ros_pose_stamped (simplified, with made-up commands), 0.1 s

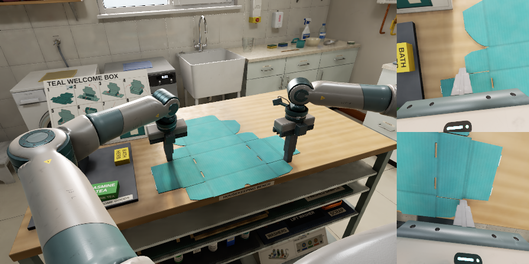R 591 -245 12, 0 -1 -100, 8 -100 1, 0. L 730 170 15, 26 2 -96, 9 -100 1, 0. Base. Camera 17 220 539, 84 -20 -51, -26 -97 -5
right_pose: {position: {x: 0.5907, y: -0.2450, z: 0.0122}, orientation: {x: 0.999, y: 0.043, z: -0.001, w: 0.004}}
right_gripper: {position: 0.0000}
left_pose: {position: {x: 0.7305, y: 0.1698, z: 0.0148}, orientation: {x: -0.990, y: -0.045, z: -0.133, w: 0.002}}
left_gripper: {position: 0.0000}
base: {forward: 0.0000, left: 0.0000, turn_left: 0.000}

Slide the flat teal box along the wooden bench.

right_pose: {position: {x: 0.5852, y: -0.2382, z: 0.0120}, orientation: {x: 0.999, y: 0.050, z: -0.001, w: 0.001}}
left_pose: {position: {x: 0.7316, y: 0.1923, z: 0.0148}, orientation: {x: -0.990, y: -0.051, z: -0.131, w: 0.006}}
left_gripper: {position: 0.0004}
base: {forward: 0.0000, left: -0.0001, turn_left: 0.000}
